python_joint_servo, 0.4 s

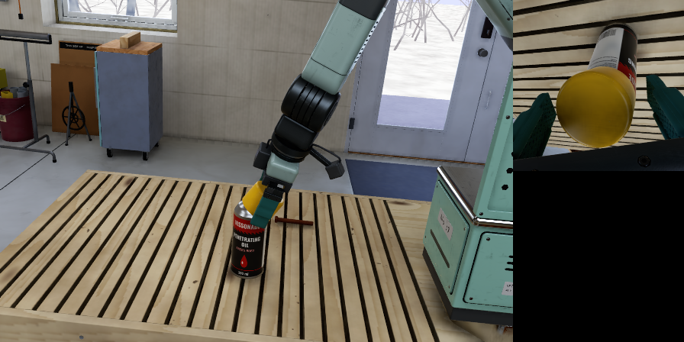R joints -88 38 1 121 -75 15 71, 58 439 151, 24 29 -93, -97 3 -24, 94. Camera -751 414 550, 92 5 -39, 8 -99 7
arm.servo_j([-1.544, 0.658, 0.019, 2.113, -1.315, 0.258, 1.245])
arm.gripper.move(0.094)

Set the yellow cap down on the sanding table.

arm.servo_j([-1.685, 0.658, -0.128, 2.162, -1.664, 0.214, 1.645])
